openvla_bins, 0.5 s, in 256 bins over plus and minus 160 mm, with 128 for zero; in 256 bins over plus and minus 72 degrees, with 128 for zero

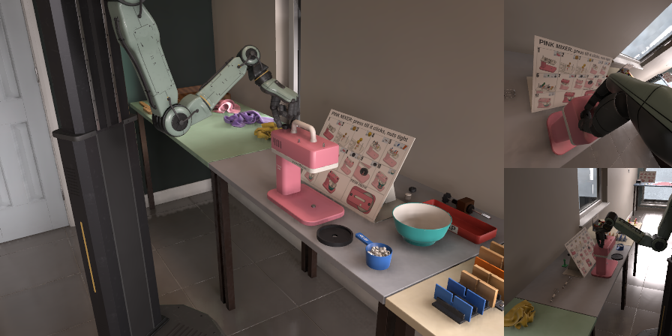R 118 -157 1603, 4 92 39, 95 9 -30, 11, tips 19 35 149, 21 77 150, 8 53 81, -14 50 73. Base. Camera 1549, -3 -92 -39

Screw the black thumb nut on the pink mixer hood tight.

128 128 128 126 63 101 33 128 125 128 128 132 128 128 128 128 128 128 128 128 128 128
